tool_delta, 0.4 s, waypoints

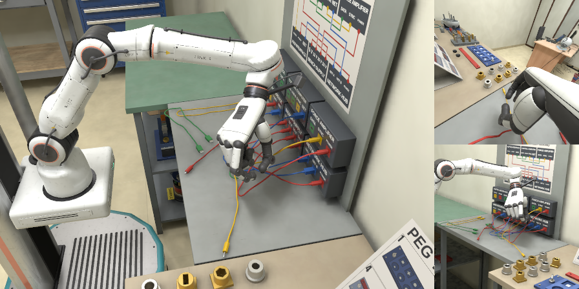R 84 637 674, 25 92 -30, -75 -2 -66, 4, tips 24 48 155, 25 86 157, 9 61 105, -14 57 94, -30 56 84. Base. Camera 775, -2 62 78, 100 3 0

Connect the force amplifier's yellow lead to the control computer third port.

R492560529479500551499t500500500i500500500m500500500r500500500l500500500 B500500500
